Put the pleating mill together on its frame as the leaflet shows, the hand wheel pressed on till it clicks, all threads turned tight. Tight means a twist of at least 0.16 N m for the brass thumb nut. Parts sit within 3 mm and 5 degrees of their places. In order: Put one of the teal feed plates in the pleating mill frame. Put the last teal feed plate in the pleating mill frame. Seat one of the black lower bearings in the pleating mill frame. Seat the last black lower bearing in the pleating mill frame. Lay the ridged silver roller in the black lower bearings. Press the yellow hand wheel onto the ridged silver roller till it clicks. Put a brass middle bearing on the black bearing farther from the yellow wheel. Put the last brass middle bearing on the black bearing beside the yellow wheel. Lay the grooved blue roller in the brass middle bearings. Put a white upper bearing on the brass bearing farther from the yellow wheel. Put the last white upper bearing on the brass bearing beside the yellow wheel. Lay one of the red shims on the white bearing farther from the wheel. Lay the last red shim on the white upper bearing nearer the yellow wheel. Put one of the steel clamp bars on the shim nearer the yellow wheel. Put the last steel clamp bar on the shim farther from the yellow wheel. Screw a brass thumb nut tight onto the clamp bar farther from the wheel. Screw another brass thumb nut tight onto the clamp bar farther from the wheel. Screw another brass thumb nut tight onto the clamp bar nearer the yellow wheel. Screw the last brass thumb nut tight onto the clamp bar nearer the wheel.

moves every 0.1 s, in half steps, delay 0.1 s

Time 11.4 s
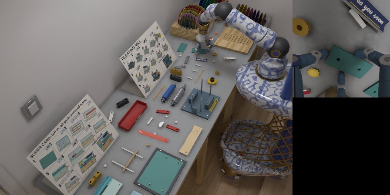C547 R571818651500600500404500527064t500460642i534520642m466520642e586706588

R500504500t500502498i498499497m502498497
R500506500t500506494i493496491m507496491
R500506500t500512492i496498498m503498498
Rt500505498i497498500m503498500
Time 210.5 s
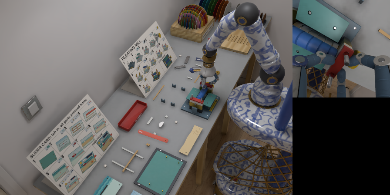C547 R562799547499600497551503586025t500478632i516510631m484510631e591667516

Rt500499500i502501500m498501500
Rt500498500i503501500m497501500
Rt500497499i504501500m496502500
Rt500493501i506503501m493504501
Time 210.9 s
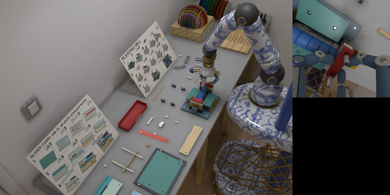C547 R562799547499600497551503586029t500476632i518512631m481511631e591668516

Rt500495500i506502501m494503501
Rt500498501
hold
hold
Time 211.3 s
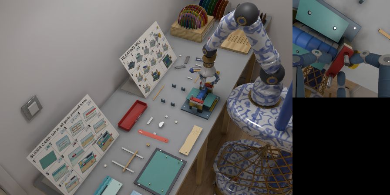C547 R562799547499600497551503586041t500471632i524514632m475514632e591668516

R500476500
R500452500t500499500i501501501m499501501
R500438502500496500500
R497440512500490500500i501501500m499501500
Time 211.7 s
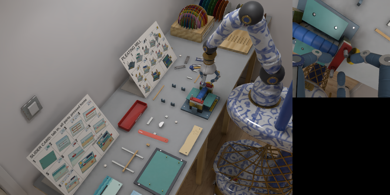C547 R562792547499600497551504586042t500470633i525514633m475515633e595665513

R487456547500476498500
R474474584500462498500
R469494608500448498500
R468508612502440500500
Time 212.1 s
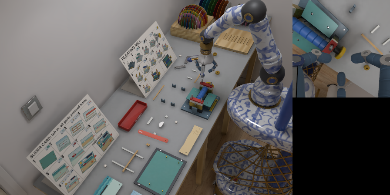C547 R559784559500600497532503595044t500470633i526515632m474515633e598664515

R471518608502436502500
R471522604502436502500
R473524600502436502500
R473526596502436502500
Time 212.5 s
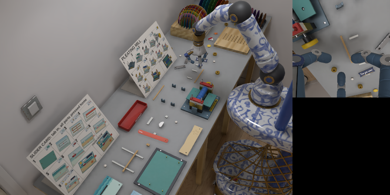C547 R553787582502600497485503599044t500470633i526515632m474515633e589673529

R473530596502434502500
R473532596502434504500
R473536598504436504500
R471542600504436504500
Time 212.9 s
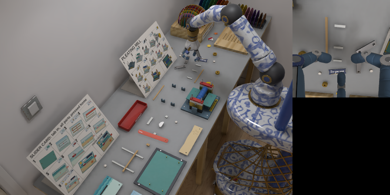C547 R547794603502600498440502580044t500470633i526515632m474515633e584685545

R469550602502438502500
R471558600502442502500
R479560577502454504500
R487556549502468504500
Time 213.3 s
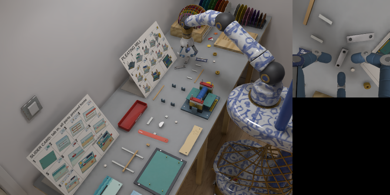C547 R542804624502600499412502547044t500470633i526515632m474515633e582705562

R492534524504484502500
hold
R498500500502500502500
hold
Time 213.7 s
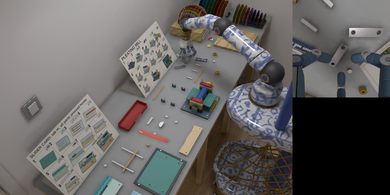C547 R541810629501600500407501538044t500470633i526515632m474515633e582716567

R500504500
R500516500
R500530500
R500536500
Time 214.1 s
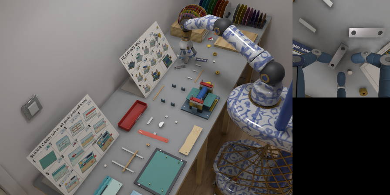C547 R541813629500600500407500538044t500470633i526515632m474515633e582717567

R502536498
R500530500
R500520500
R500510500
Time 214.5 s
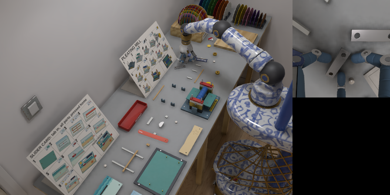C547 R541820629500600500407500538044t500470633i526515632m474515633e582721568

hold
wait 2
R500500500
R500502500
hold
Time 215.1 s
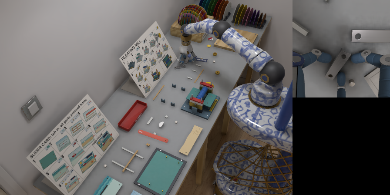C547 R541821629500600500407500538044t500470633i526515632m474515633e582722568

R500502500t500504500i498499500m502498500
R500504498t500510500i493496500m507496500
Rt500513500i490494500m510494500
Ri490494500m510494500
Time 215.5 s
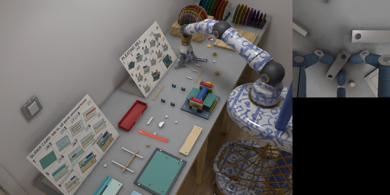C547 R541821629500600500407500538037t500475633i523514632m476514632e582722568

R500502500t500497499i500500499m500500499
Rt500498497i500498497m500498497
R500502500
Rt500504499i498497499m502497499
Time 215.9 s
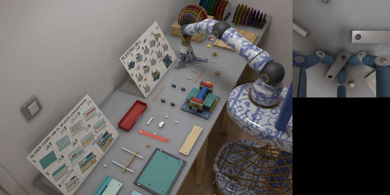C547 R541821629500600500407500538028t500477631i518511631m482511631e581722568

hold
hold
hold
R500494500
R500488500i499497499m501497499
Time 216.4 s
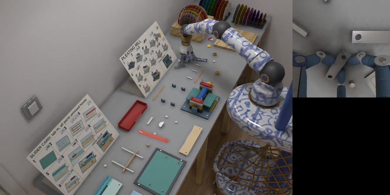C547 R541821629500600500407500538026t500478632i518511631m482511631e582722568

R500476500500498502500
R503464492500494500500
R511446463500482500500
R519434431500470500500
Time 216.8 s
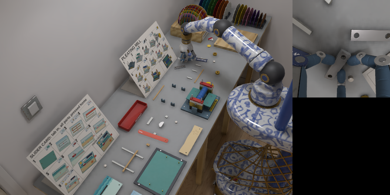C547 R541817628500600500407500536026t500478632i517511631m482510631e582718567

R526434408500458500500
R529442396498452500500
R530450388498446498500
R530454386498442498500
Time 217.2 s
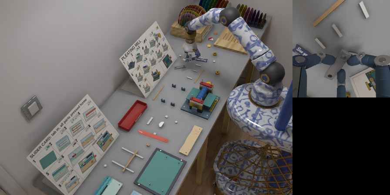C547 R546804611499600501400498509026t500478632i517511631m482510631e588694557

R530456386498438498500
R532460386498438498500
R532464384498438498500
R532466384498440498500
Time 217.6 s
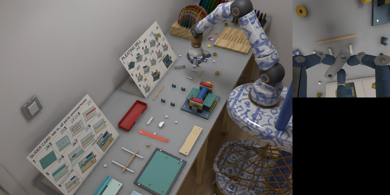C547 R552795586499600501406499465026t500478632i517511631m483510631e596677544

R532466384498442498500
R532470384498446498500i498498499m502498499
R532476386498452500500
R529482394498458500500
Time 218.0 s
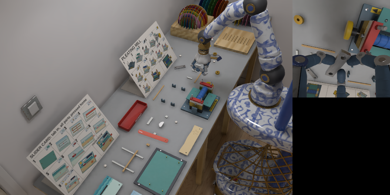C547 R558788561499600501429500430026t500478632i517510631m483510631e605666530

R521494421498470498500
R513508451496482498500
R505510478
hold
